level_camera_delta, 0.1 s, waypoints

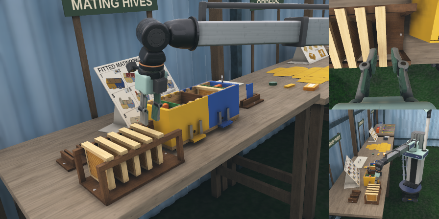R -66 252 716, -15 98 17, 75 0 66, 28. Camera 408, -3 31 95, 100 10 0

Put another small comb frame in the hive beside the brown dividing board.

R498501497500500501500
